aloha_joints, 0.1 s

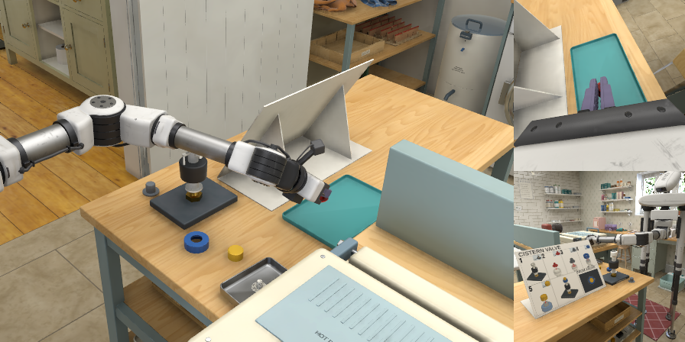R joints 12 90 94 82 141 69 -78, 753 -553 96, 71 -37 -60, -47 -88 0, 6. Torso joints 576. Base. Camera -331 -782 845, 79 29 -54, 36 -93 4
[0.207, 1.572, 1.642, 1.434, 2.466, 1.197, -1.369, 0.06, 0.576, 0.000, 0.000, 0.000]

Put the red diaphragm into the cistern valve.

[0.073, 1.609, 1.607, 1.628, 2.435, 1.262, -1.384, 0.00, 0.576, 0.000, 0.000, 0.000]
